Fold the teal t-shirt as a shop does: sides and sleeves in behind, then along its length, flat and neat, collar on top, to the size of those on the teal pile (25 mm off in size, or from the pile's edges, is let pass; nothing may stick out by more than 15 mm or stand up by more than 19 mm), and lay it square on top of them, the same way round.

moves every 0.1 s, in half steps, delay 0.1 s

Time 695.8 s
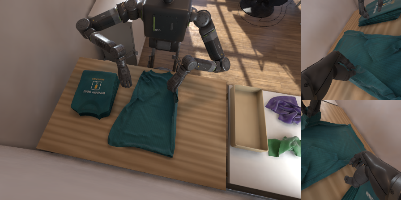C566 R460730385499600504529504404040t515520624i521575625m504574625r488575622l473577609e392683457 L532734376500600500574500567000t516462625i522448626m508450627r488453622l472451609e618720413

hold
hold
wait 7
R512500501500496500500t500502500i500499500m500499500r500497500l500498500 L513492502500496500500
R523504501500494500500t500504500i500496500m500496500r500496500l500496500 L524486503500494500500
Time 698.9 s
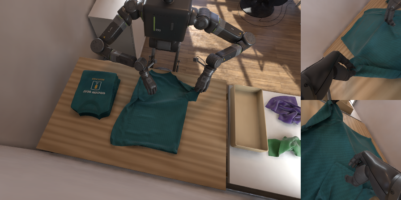C566 R500753383500600500559501419032t515523624i521570625m504571626r488571622l472573609e412701433 L577736375500600500545500589000t516462625i522448626m508451627r488453622l472451609e652696441

R507510501 L511510499
L503502501499498498500
L498498501
hold
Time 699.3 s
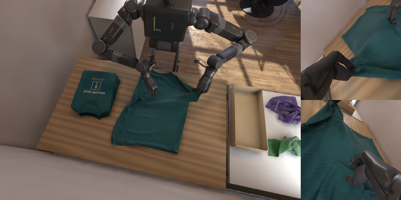C566 R502755383499600500559500420032t515523624i521570625m504571626r488571622l472573609e414702433 L580739374500600500543500590000t516462625i522448626m508451627r488453622l472451609e653693443

hold
hold
R497500499 L498498501
L496498500
hold
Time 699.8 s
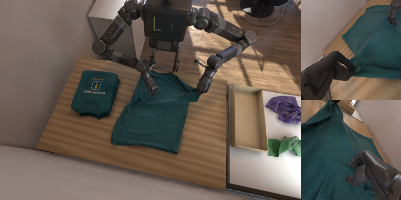C566 R502755383499600500559500420032t515523624i521570625m504571626r488571622l472573609e414702433 L579739374500600500543500590000t516462625i522448626m508451627r488453622l472451609e653694443

L498498501
hold
hold
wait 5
R501504502
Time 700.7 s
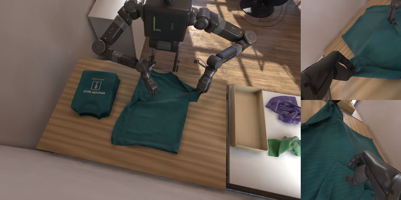C566 R502755383499600500559500420032t515523624i521570625m504571626r488571622l472573609e414702433 L579739374500600500543500590000t516462625i522448626m508451627r488453622l472451609e653694443

R503512501
R505518502
R505522502
R505522502
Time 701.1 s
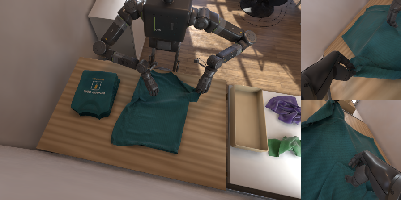C566 R503758383500600500559500420032t515523624i521570625m504571626r488571622l472573609e415704433 L579739374500600500543500590000t516462625i522448626m508451627r488453622l472451609e653694443

R507522501
R507518501
R504514503
R501508502
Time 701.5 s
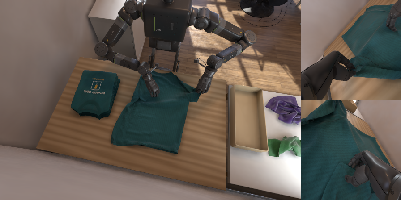C566 R505763383499600500559500420032t515523624i521570625m504571626r488571622l472573609e417706433 L579739374500600500543500590000t516462625i522448626m508451627r488453622l472451609e653694443

hold
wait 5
R496498502t500505500i500496500m500494499r500494500l500495500
hold
R496500502i500496500m500495500r500494500l500495500
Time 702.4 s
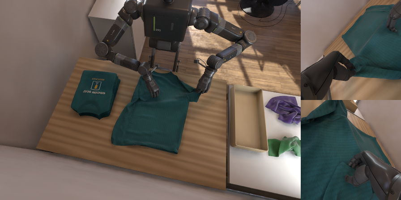C566 R505763383499600500559500420031t515524624i521570625m504570625r488569622l472572609e417707433 L579739374500600500543500590000t516462625i522448626m508451627r488453622l472451609e653694443

R497500504t500504500i500496500m500496500r500494500l500495500
R496500505t500504500i500496500m500496500r500494500l500495500
Rt500504500i500496500m500495500r500494499l500495500
R497500504t500504500i500496500m500495500r500494499l500495500
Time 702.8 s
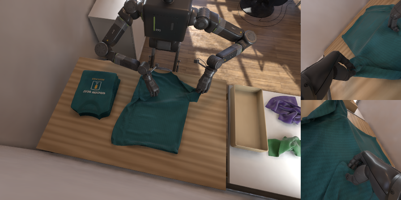C566 R504764384499600500559500420018t515530624i521563625m504562625r488560622l472564609e417707433 L579739374500600500543500590000t516462625i522448626m508451627r488453622l472451609e653694443

R497498504t500504500i500496500m500495500r500494500l500495500
R496498505t500505500i500496500m500495500l500495500
Rt500505500i500496500m500495500r500495500l500495500
R496500502t500505500i500495500m500495500r500494500l500495500
